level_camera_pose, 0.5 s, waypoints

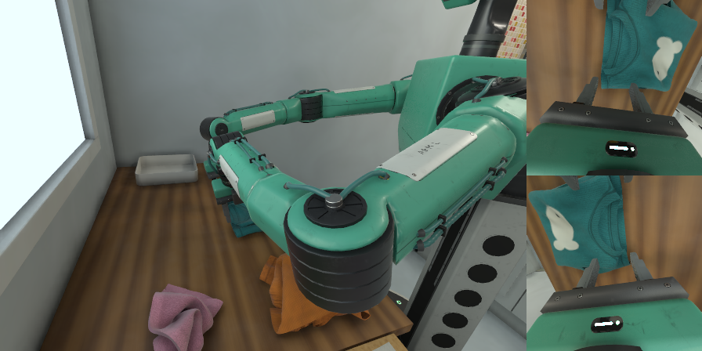R -73 389 704, 25 97 -7, -91 21 -36, 59. L -32 386 588, 15 96 22, 93 -21 29, 59. Base. Camera 1227, 3 41 91, 100 -8 0
R482597426525597493409521464059 L492596397515596522593479529059 B500500500

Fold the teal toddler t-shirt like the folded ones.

R482607426 L493607399514596522593479530059
